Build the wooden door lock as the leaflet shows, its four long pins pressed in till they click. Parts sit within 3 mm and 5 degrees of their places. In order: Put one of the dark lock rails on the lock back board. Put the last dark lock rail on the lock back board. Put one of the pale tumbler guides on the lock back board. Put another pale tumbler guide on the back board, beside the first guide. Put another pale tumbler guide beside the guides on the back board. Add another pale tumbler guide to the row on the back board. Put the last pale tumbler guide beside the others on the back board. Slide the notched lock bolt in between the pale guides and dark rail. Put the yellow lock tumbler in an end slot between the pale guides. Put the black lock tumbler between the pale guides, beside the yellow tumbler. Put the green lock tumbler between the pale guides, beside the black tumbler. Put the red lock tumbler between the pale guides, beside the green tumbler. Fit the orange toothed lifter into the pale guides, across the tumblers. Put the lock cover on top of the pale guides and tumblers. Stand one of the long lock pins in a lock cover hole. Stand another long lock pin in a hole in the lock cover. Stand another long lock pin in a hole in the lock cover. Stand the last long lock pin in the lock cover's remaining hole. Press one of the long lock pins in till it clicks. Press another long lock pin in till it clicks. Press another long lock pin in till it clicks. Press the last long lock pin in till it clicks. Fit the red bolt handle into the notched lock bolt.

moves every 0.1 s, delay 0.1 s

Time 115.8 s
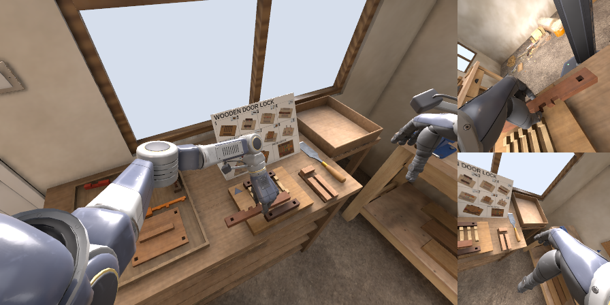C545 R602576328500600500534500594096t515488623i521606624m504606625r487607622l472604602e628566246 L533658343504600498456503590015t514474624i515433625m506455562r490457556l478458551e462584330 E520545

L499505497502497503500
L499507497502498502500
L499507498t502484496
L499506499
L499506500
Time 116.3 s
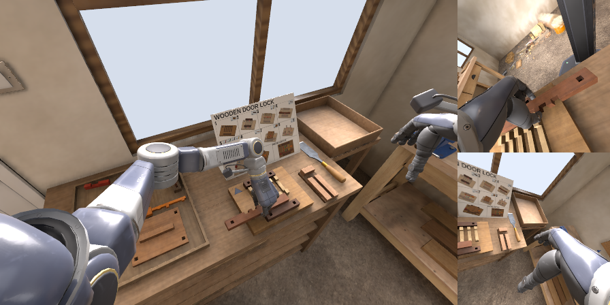C545 R602576328500600500534500594096t515488623i521606624m504606625r487607622l472604602e628566246 L532661343501600501453500588015t514474624i515433625m506455562r490457556l478458551e462585330 E520545

L499507499
L499506499
L499505499e506500500
L499504499
L499502499
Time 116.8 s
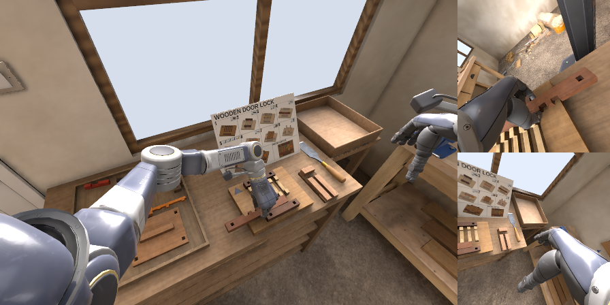C545 R602576328500600500534500594096t515488623i521606624m504606625r487607622l472604602e628566246 L532665343501600501453500588015t514474624i515433625m506455562r490457556l478458551e463586329 E520545

hold
hold
L499500499t502488497i501511497
Lt501496499i501504499
Lt500501500i500499500
Lt500502500i500498500
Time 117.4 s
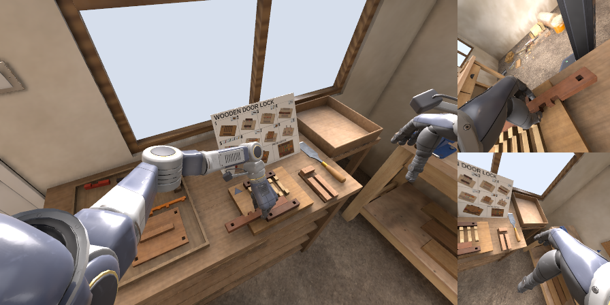C545 R602576328500600500534500594096t515488623i521606624m504606625r487607622l472604602e628566246 L533666343501600501453500588016t514475624i515432625m506455562r490457556l478458551e464587329 E520545

Lt500503500i500497500
Lt500504500i500496500
Lt500503500
Lm500501505r500502504l501502502
L498499499t501501500i500499500m500501506r500501503l501503503
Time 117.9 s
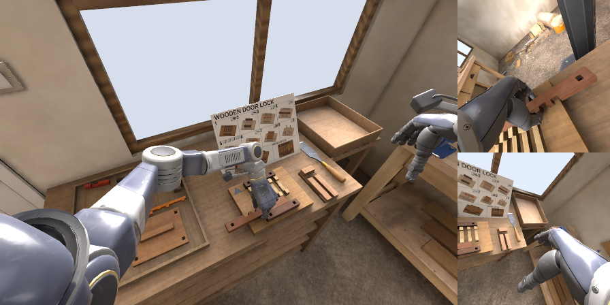C545 R602576328500600500534500594096t515488623i521606624m504606625r487607622l472604602e628566246 L533666343501600501453500588023t514479624i515428625m506455562r490457556l478458551e464587329 E520545

L492499496m500500506r500502507l501502506
L485499492m500500506r500501504l500501503
L478499488m500500506l500500502
L472499485r500500502l500500502
L470499484e467500497
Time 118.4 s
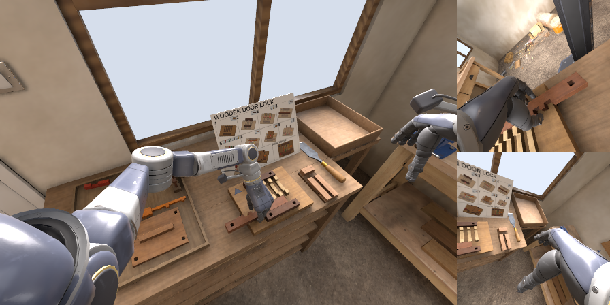C545 R602576328500600500534500594096t515488623i521606624m504606625r487607622l472604602e628566246 L527666340501600501453500588023t515480624i515427625m506456571r490459562l479461556e456587329 E520545

L471499485m500500501r500500502e469498496
L477499488r500500502l500500502
L484500491
L492500495
Lr500501501
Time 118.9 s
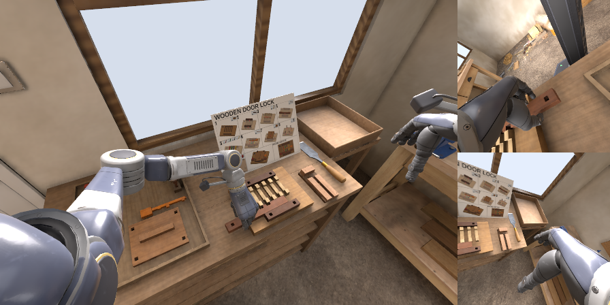C545 R602576328500600500534500594096t515488623i521606624m504606625r487607622l472604602e628566246 L514665334502600501453500588023t515480624i515427625m506456574r490459565l478461559e441587327 E520545

hold
hold
hold
hold
L499500500
hold
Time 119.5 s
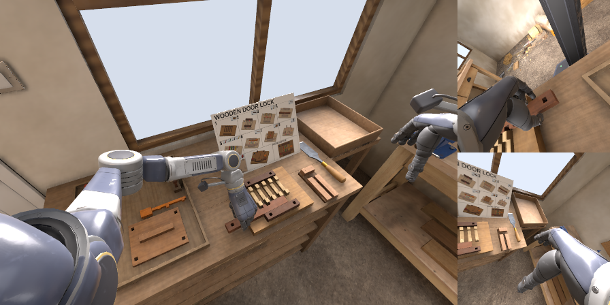C545 R602576328500600500534500594096t515488623i521606624m504606625r487607622l472604602e628566246 L513665333501600501453500588023t515480624i515427625m506456574r490460566l478461559e440587326 E520545

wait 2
Lt500496500i500505500
L500500499
Lt500496500i500505500
Lt500496500i500505500
Li500505500
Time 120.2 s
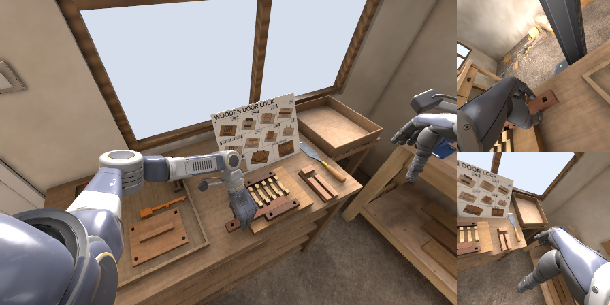C545 R602576328500600500534500594096t515488623i521606624m504606625r487607622l472604602e628566246 L514666333501600501453500588017t515476624i515431626m506456574r490460566l478461559e440588326 E520545

Lt500498500i500503499
L500500500t500492498i501509497m500500498r500500498l501500498
L504500502t501486497i502514496m500500497r500500497
L510499504t501485496i502515496l501499497
L516499508t501484496i502515496m500500497r500500497
L520499510m500500497r500500497l501500497
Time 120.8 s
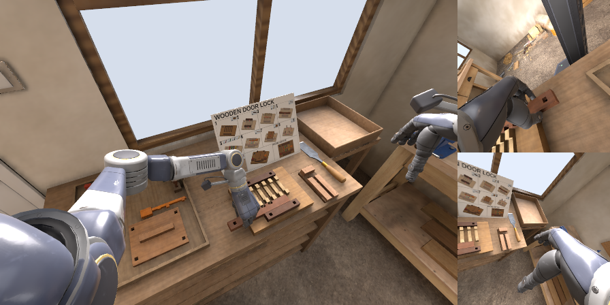C545 R602576328500600500534500594096t515488623i521606624m504606625r487607622l472604602e628566246 L517666335501600501453500588015t515475624i515433625m506456571r490460563l479461557e443588327 E520545

L523499511m500500497r500500497l500500498
L524499512m500500497r500500497l500500498
L522499510m500500497r500500497l500500498e531496503
L519499509
L515499507m500500497r500499498l500499498
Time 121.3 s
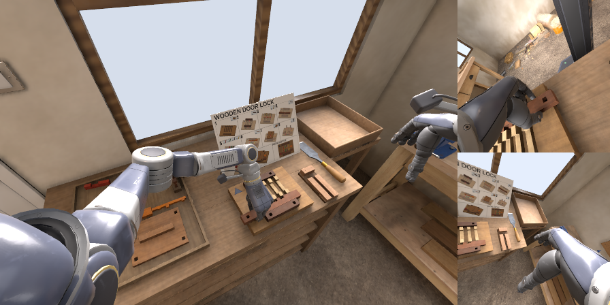C545 R602576328500600500534500594096t515488623i521606624m504606625r487607622l472604602e628566246 L529666341501600500453500588015t515475624i515433625m507456566r491460559l479460553e458587329 E520545

L510499504
L504499502
Lm500499498r499499499l500499499
hold
hold
Lr500499499
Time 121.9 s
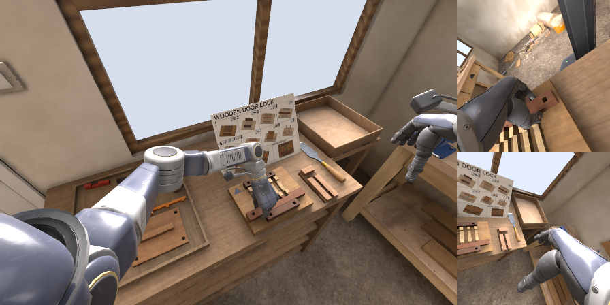C545 R602576328500600500534500594096t515488623i521606624m504606625r487607622l472604602e628566246 L533666343501600501453500588016t515475624i515433625m507455563r490459557l478459551e465587329 E520545

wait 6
L498499498
hold
hold
hold
Lt501492498i501508498
L499500499t499500500i500501500
Lt500502500i500498500
Lt500502500i500497500
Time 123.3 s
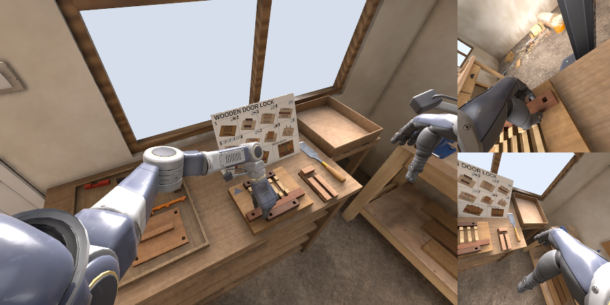C545 R602576328500600500534500594096t515488623i521606624m504606625r487607622l472604602e628566246 L533666343501600501453500588017t515476624i515433625m507455562r490458556l478459551e464587329 E520545

Lt500503500i500496500
hold
Li500497500m500501503r500501502l500501501
Lm500501506r500501504l501503503
Lm500500507l500502505
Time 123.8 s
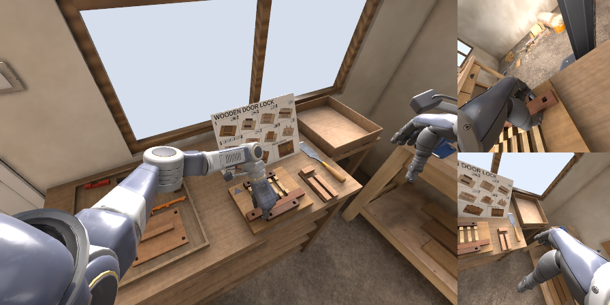C545 R602576328500600500534500594096t515488623i521606624m504606625r487607622l472604602e628566246 L533666343501600501453500588022t515479624i515428625m507456564r490459557l478459552e464587329 E520545

L499497499i500499500m500500506r500501506
L499495499m500500506l500500502
L499490499500499500500r500500504l501500502
L497483500500497500500r500500502
L490474501500489500500r500500502e473489506
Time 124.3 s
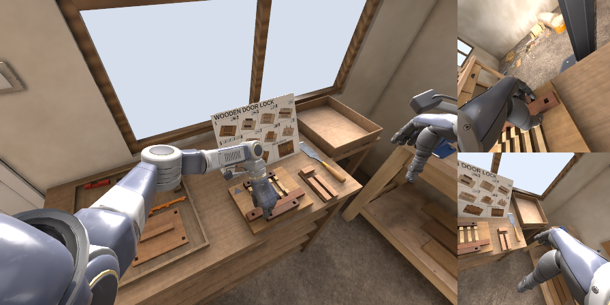C545 R602576328500600500534500594096t515488623i521606624m504606625r487607622l472604602e628566246 L533663343501600501452500588023t515480624i515427625m507456573r490460564l479461557e463586329 E520545

L480469502500480500500l500500502e454487504
L466474504500472500500e439491496
L457481505499467500500m500500501e432495486
L455489504499464499500l500500501e434497479
L457494504499463499500e439497473
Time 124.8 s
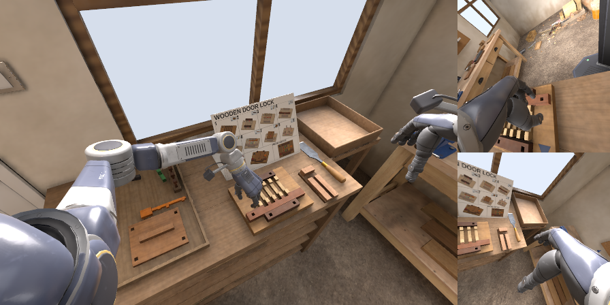C545 R602576328500600500534500594096t515488623i521606624m504606625r487607622l472604602e628566246 L518650346501600501417500556023t515480624i515426625m507456574r490460566l479461559e436581328 E520545

L460498504499463499500e448496471
L463499504500463500500
L464499504500463500500
L465499504500463500500e467483474
L466500504499463499500e473479478
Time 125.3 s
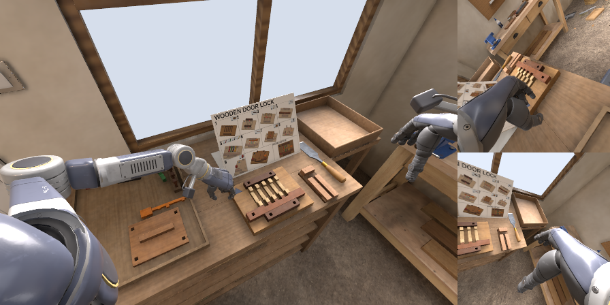C545 R602576328500600500534500594096t515488623i521606624m504606625r487607622l472604602e628566246 L497650349501600501401501489023t515480624i515426625m507456574r490460566l478461560e408577312 E520545

L467500503499463499500e476494472
L468500503500462500500e479515464
L468500504500462500500e485529460
L468499505501462500500
L467499505501462500500e498535462
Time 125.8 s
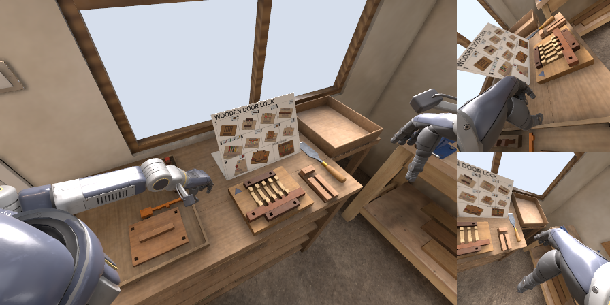C545 R602576328500600500534500594096t515488623i521606624m504606625r487607622l472604602e628566247 L479650351501600501431502427023t515480624i515426625m507456574r490460566l478461560e395579294 E520545

L467499505500462500500e504533468
L467500505500463500500e510534472
L467500504501463501500e514533478
L466500504501462501500e516529485
L464500504500462501500
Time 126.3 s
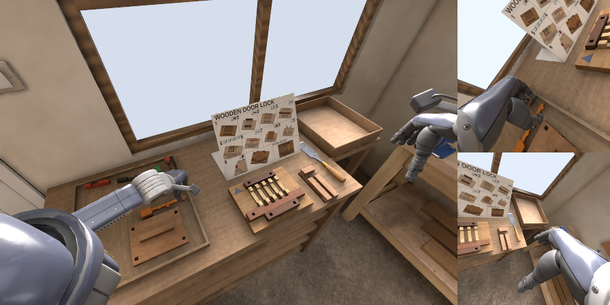C545 R602576328500600500534500594096t515488623i521606624m504606625r487607622l472604602e628566247 L461649354501600504495504400023t515480624i515426625m507456574r490460566l478461560e397597276 E520545

L464500504500463501500
L462501505500462501500
L460501505500462500500e517516507
L458501505500463500500e517514510
L456501505500464501500e517513511
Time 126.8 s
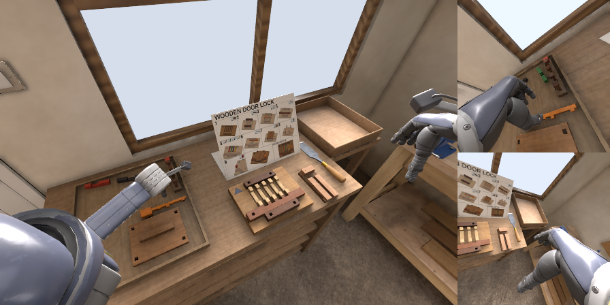C545 R602576328500600500534500594096t515488623i521606624m504606625r487607622l472604602e628566247 L440649357498600504562504422023t515480624i515426625m507456574r490460566l478461560e406609273 E520545

L456504505499467501500e513508512
L459508505499472501500e508503513
L472513503500480501500e506502509
L486514501500488501500
L495509500500494501500
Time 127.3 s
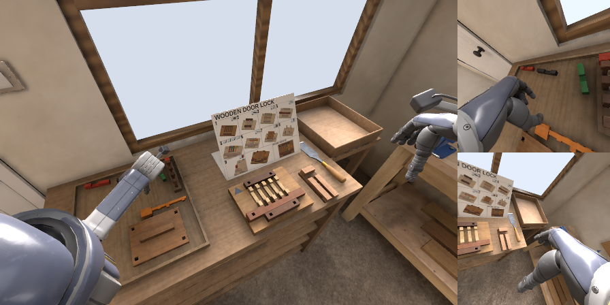C545 R602576328500600500534500594096t515488623i521606624m504606625r487607622l472604602e628566247 L420654360496600502592504462023t515480624i515426625m507456574r490460566l478461560e413613278 E520545

hold
hold
L500499499
B500500501
B500499509
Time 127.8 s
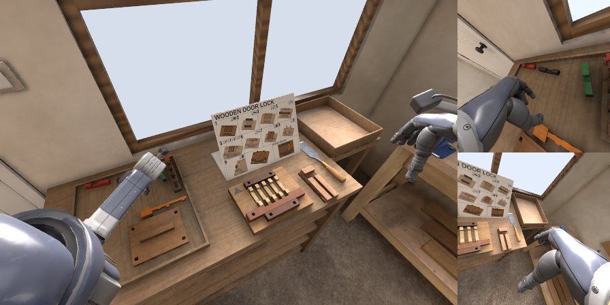C545 R602576328500600500534500594096t515488623i521606624m504606625r487607622l472604602e628566247 L419655360495600501594505465023t515480624i515426625m507456574r490460566l478461560e414614279 E520545

B499498524
B498496540
B497495553
B497494562
B497494567
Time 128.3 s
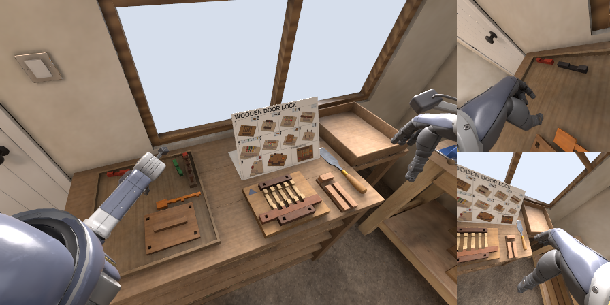C545 R602576328500600500534500594096t515488623i521606624m504606625r487607622l472604602e628566244 L419655360495600501594505465023t515480624i515426625m507456574r490460566l478461560e415614281 E520545

B497493567
B497494562
B498495553
B499496540
B499498525
